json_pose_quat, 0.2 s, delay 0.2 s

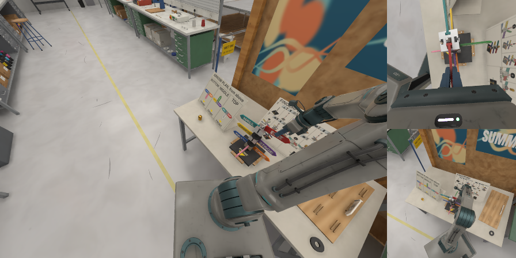R 354 -310 293, 16 26 -95, 52 -84 -15, 5. Base. Camera -2 146 834, 60 -3 -80, -6 -100 0
{"arm": {"position": [0.354, -0.310, 0.293], "rotation": [0.108, -0.953, -0.258, -0.116], "gripper": 0.005}, "base": [0.000, 0.000, 0.000]}

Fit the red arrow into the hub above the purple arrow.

{"arm": {"position": [0.352, -0.310, 0.289], "rotation": [0.100, -0.953, -0.257, -0.128], "gripper": 0.000}}
